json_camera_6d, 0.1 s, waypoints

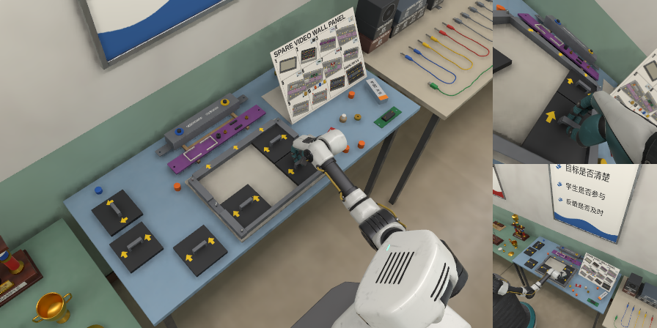R 193 -12 1604, 2 57 82, -64 -63 45, 9, tips 15 35 124, 25 58 126, 7 59 125, -10 43 55, -22 42 51. Base. Camera 1367, -1 -57 -82
{"arm": {"position": [0.193, -0.012, 1.604], "rotation": [-0.771, 0.533, -0.350, -0.637, -0.629, 0.445], "gripper": 0.009, "thumb": [0.015, 0.035, 0.124], "index": [0.025, 0.058, 0.126], "middle": [0.007, 0.059, 0.125], "ring": [-0.010, 0.043, 0.055], "little": [-0.022, 0.042, 0.051]}, "base": [0.000, 0.000, 0.000]}

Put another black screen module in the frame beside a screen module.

{"arm": {"position": [0.193, -0.012, 1.603], "rotation": [-0.771, 0.533, -0.349, -0.637, -0.630, 0.445], "gripper": 0.010, "thumb": [0.015, 0.034, 0.124], "index": [0.025, 0.060, 0.126], "middle": [0.007, 0.060, 0.125], "ring": [-0.010, 0.043, 0.056], "little": [-0.021, 0.042, 0.051]}, "base": [0.000, 0.000, 0.000]}
